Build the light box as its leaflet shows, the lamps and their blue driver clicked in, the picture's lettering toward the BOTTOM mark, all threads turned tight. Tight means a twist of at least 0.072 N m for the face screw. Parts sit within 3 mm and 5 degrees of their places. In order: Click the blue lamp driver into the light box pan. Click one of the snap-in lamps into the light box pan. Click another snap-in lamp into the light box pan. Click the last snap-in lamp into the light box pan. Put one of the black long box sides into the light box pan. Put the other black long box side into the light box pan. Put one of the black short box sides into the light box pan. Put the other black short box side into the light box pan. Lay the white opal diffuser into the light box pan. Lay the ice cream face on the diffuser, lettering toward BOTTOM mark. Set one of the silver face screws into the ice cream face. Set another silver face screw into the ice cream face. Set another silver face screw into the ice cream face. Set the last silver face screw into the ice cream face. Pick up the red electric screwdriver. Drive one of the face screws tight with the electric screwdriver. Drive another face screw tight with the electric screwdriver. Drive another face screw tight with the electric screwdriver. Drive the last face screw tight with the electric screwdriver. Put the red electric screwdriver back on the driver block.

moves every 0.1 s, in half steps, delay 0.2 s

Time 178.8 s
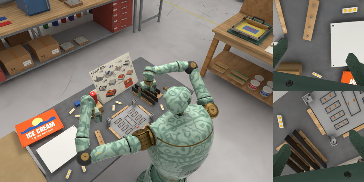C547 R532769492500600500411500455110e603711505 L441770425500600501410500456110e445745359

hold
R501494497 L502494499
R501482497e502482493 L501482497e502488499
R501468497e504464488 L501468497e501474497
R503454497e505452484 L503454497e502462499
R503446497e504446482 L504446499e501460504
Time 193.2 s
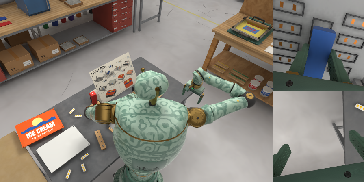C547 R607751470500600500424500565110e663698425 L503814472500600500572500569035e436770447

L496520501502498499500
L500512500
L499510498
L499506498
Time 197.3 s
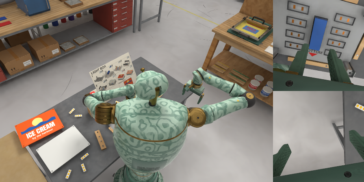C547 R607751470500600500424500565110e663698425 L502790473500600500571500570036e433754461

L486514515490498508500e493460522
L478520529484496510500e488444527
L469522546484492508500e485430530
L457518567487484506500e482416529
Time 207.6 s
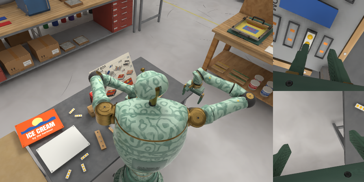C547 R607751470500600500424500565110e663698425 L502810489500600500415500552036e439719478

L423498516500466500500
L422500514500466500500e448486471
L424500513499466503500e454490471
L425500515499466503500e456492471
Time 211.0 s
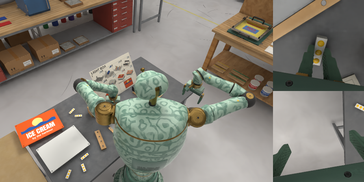C547 R607751470500600500424500565110e663698425 L468823501500600500400500497017e422725467

L518430496500524500500
L537462492498532501500
L554486492498538501500
L564494491500540500500
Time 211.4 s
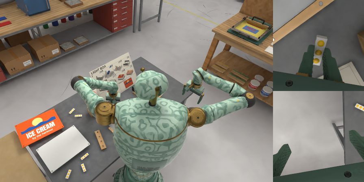C547 R607751470500600500424500565110e663698425 L471811500500600500400500510017e421718467

L568498488500538500500
L568500488499536498500
L569500487499538498500e549502528
L568500490499538498500
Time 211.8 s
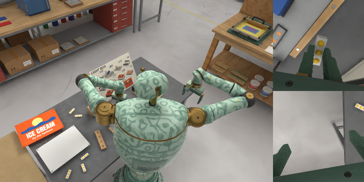C547 R607751470500600500424500565110e663698425 L482810499499600500406499534017e427719471

L568498490500538500500
L566504488500536500500
L552518491502530499500
L533532493501520497500
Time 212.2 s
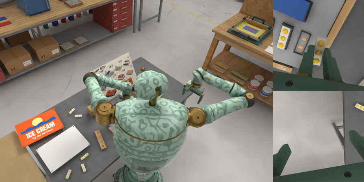C547 R607751470500600500424500565110e663698425 L497811496500600499419500559017e438720477

L517526494
L506510498500502500500
hold
hold
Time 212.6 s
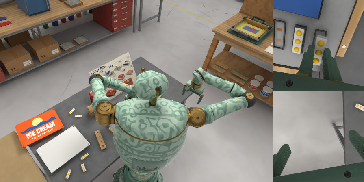C547 R607751470500600500424500565110e663698425 L505816495500600500429500571017e445724479

L497514499
L497528499500502500500
L497528499
L500518500
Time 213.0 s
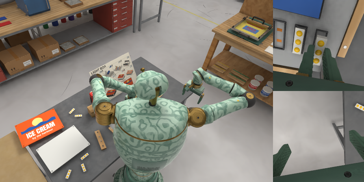C547 R607751470500600500424500565110e663698425 L505817495500600500429500571017e445725479

L500512500
L501510497
hold
L499504498
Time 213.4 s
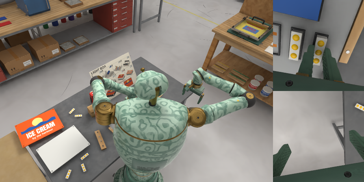C547 R607751470500600500424500565110e663698425 L505822495500600500430500571017e446729478

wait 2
L499510498
L499514498
L499520498
L499524498
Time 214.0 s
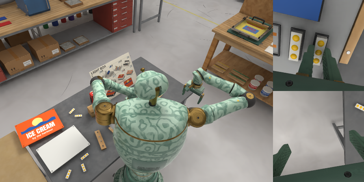C547 R607751470500600500424500565110e663698425 L505822495500600500430500571017e446729478

hold
hold
hold
L499508498
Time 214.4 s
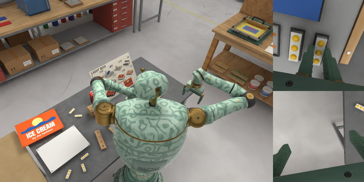C547 R607751470500600500424500565110e663698425 L505822495500600500430500571017e446729478

L499498498
L499494498
hold
hold
hold
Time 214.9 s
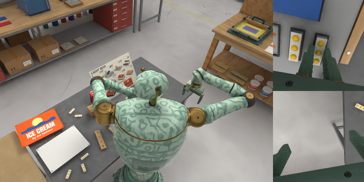C547 R607751470500600500424500565110e663698425 L505822495500600500430500571017e446729478

L499496498500500500510
L499498498500500500508
hold
hold
L500502500
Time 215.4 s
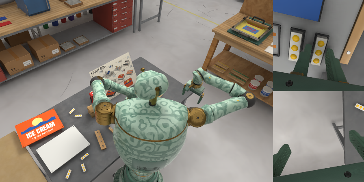C547 R607751470500600500424500565110e663698425 L505822495500600500430500571025e446729478

hold
hold
hold
R479532518500484500460 L500454500
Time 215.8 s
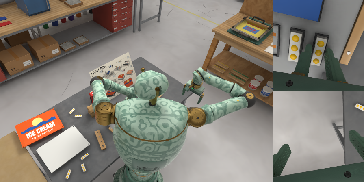C547 R607751470500600500424500565110e663698425 L505822495500600500430500571025e446729478

R460566537500470500460 L500408500
R450580546500464500460 L499386503
R450580546500462500467 L498388501
R450580546501462502500 L500386500
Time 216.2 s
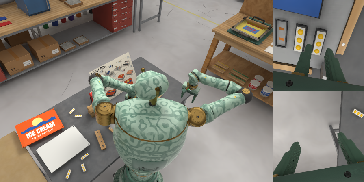C547 R601760475500600499416501554056e660697432 L505810495500600501430500571025e444723479

R450580546503462501500 L500388500
R450580546503462501500 L500388500
R450582545503462501500 L496386499498498501500
R450580545503462501500 L488388496
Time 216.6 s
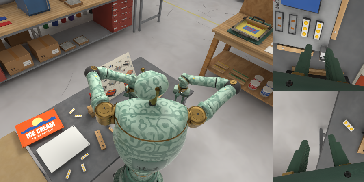C547 R590779486501600499403501526037e648701453 L505784495500600501430500572025e439703477

R450578546501462502500 L475392489
R450580546501462502500 L456400481
R450580545503464501500 L439414474
R452580544503464501500 L421434466
